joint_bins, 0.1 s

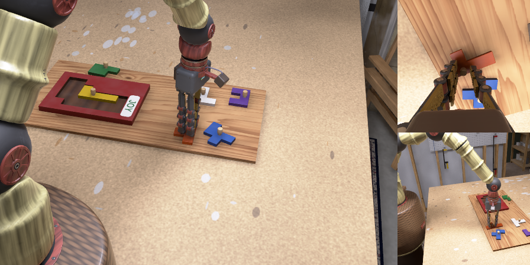R joints -4 36 32 74 -1 37 -87, 681 26 48, 0 0 -100, 100 2 0, 26. Torso joints 416. Base. Camera -283 -512 864, 70 37 -61, 51 -86 6

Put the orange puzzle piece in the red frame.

128 128 128 128 128 128 128 50 128 128 128 128
